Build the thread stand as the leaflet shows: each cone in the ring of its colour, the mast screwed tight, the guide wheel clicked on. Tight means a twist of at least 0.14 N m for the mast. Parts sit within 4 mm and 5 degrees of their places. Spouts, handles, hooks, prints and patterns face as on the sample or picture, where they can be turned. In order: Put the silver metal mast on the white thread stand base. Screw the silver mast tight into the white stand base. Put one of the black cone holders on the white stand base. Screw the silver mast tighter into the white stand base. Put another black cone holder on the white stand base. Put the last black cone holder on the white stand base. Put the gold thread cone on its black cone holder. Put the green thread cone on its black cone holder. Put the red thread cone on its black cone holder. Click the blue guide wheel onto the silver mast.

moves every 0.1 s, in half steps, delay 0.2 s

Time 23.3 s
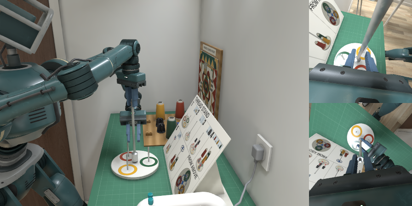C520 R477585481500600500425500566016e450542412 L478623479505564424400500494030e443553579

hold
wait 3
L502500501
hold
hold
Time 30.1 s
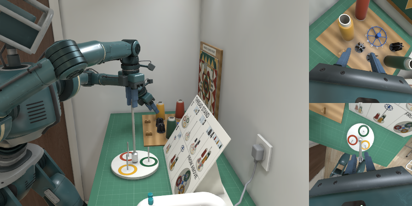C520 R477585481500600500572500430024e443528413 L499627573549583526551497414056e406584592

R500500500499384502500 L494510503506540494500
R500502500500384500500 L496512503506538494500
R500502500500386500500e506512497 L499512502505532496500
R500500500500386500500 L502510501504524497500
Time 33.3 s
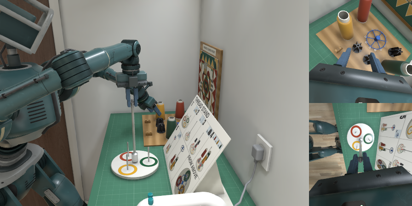C520 R477585481500600500598500518015e447535412 L501627569545579543569500427056e417570592

R500500500501614498500 L508508493497462501500
R500500500501618498500 L507510495498464499500
R500500500501616498500 L504510497500472500500
R498500499498616499500 L504508497500482500500
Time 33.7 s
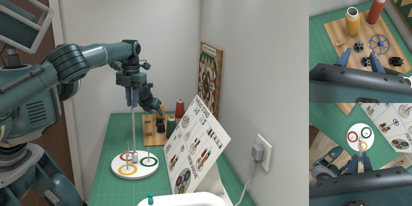C520 R477585481500600500583500444015e445531413 L502629567532579552585500448056e434549584

R498500499498616499500e482474513 L502506501500490500500
R498500499500616500500 L503504504
R500500500500616500500 L501502503
R500498500500616500500
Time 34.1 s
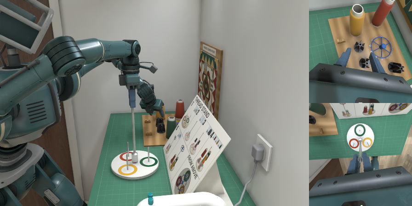C520 R477585481500600500513500401015e442526414 L503630567526579556591499459056e441547579

R500498500500616500500
R500498500498614499500
R500498500498602499500e478476520
R500498500500580500510
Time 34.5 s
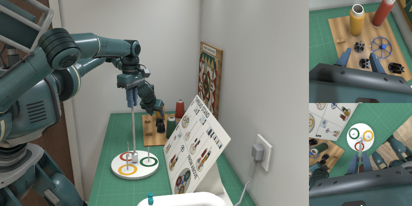C520 R477586481500600500436500423015e439522417 L503631567526579556591499459056e441547579

R500498500500556500509
R500498500500536500500
R500500500500518500500
hold
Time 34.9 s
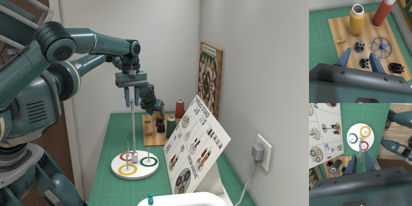C520 R477585481500600500406500466024e435518420 L503630567526579556591499459056e441547579

hold
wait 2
R500500500500454500500 L499498502499504502500
R500500500500408500500 L500496504496508503500
R500502500500386500500 L498494508495516504500
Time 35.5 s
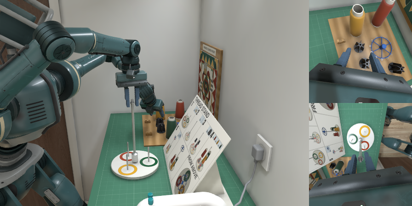C520 R477585481500600500404500471024e435517420 L503630567526579556591499459056e441547579

R500502500498384499500 L497492510493524505500
R500500500500384500500 L497490510492530507500
R498500499500384500500 L497490510492532507500
R500500500500384500500e514518491 L497492510492534507500
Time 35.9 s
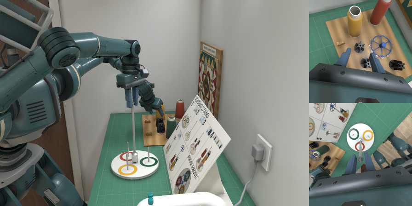C520 R478586481500600500448500415024e439522417 L502629569529581550586500449056e435549583

R500500500500386500500 L499498511492534507500
R499500502499386502500 L503514511492530507500
R500502500499384502500 L510530515494526508500
R500502500500384500500 L515544519494520506500
